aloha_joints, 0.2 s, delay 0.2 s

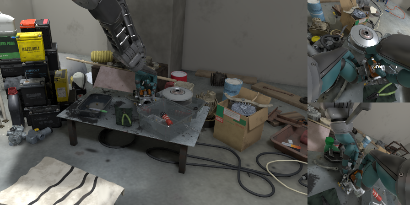R joints 61 7 -127 66 12 -26 92, 481 32 96, 0 1 -100, 81 58 1, 4, tips 18 33 106, 18 61 108, 6 43 73, -10 40 65. L joints 57 16 -134 52 50 9 120, 477 65 59, -28 -70 -66, -89 -8 46, 17, tips 16 -24 125, 15 -67 125, 7 -45 63, -10 -43 56. Torso joints 9. Base. Camera 459 -1126 639, 4 89 -46, 100 -4 2
[0.997, 0.278, -2.345, 0.912, 0.875, 0.150, 2.093, 0.18, 0.016, -0.024, 0.125, 0.015, -0.067, 0.125, 0.007, -0.045, 0.063, -0.010, -0.043, 0.056, 1.067, 0.127, -2.213, 1.146, 0.215, -0.450, 1.604, 0.04, 0.018, 0.033, 0.106, 0.018, 0.061, 0.108, 0.006, 0.043, 0.073, -0.010, 0.040, 0.065, 0.009, 0.000, 0.000, 0.000]

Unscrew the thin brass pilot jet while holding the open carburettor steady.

[1.000, 0.279, -2.350, 0.911, 0.876, 0.152, 2.097, 0.02, 0.016, -0.034, 0.123, 0.016, -0.059, 0.123, 0.007, -0.045, 0.063, -0.010, -0.043, 0.056, 0.806, 0.031, -1.833, 1.038, 0.216, -1.122, 1.920, 0.04, 0.018, 0.033, 0.106, 0.019, 0.062, 0.108, 0.006, 0.043, 0.074, -0.010, 0.040, 0.066, 0.009, 0.000, 0.000, 0.000]
